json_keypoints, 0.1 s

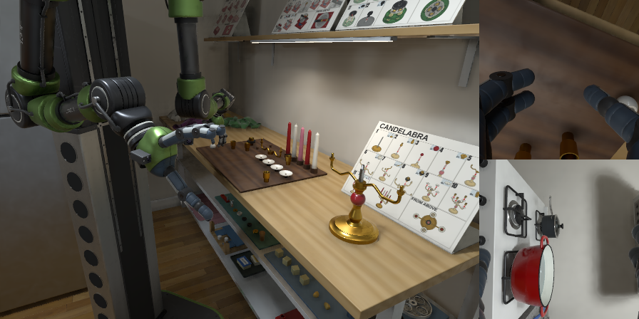R 437 -286 342, 97 -18 -14, 14 -2 99, 126, tips 0 -75 146, 12 74 147, -12 74 147. L -31 599 79, 0 0 -100, -90 43 0, 45, tips 0 32 146, 12 -31 146, -12 -30 147. Base. Camera 663 -668 535, -38 85 -36, 91 41 0
{"right": {"points": [319.7, -264.6, 359.0, 426.6, -284.4, 270.0, 446.6, -287.7, 414.7], "thumb": [0.0, -74.9, 145.6], "index": [11.5, 73.7, 146.7], "middle": [-11.5, 73.7, 146.7]}, "left": {"points": [-31.1, 598.4, 199.2, -60.4, 612.9, 79.2, -1.4, 584.9, 79.2], "thumb": [0.0, 31.9, 145.8], "index": [11.5, -30.7, 146.5], "middle": [-11.5, -30.3, 146.9]}, "base": [0.0, 0.0, 0.000]}

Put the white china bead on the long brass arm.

{"right": {"points": [316.9, -261.2, 360.5, 423.9, -281.3, 271.7, 443.6, -284.4, 416.5], "thumb": [0.0, -74.8, 145.6], "index": [11.5, 73.6, 146.8], "middle": [-11.5, 73.6, 146.8]}, "left": {"points": [-34.2, 601.4, 197.6, -63.1, 615.6, 77.5, -4.0, 587.5, 77.7], "thumb": [0.0, 32.0, 145.8], "index": [11.5, -30.3, 147.2], "middle": [-11.5, -31.0, 146.9]}, "base": [-32.1, 40.1, 0.000]}
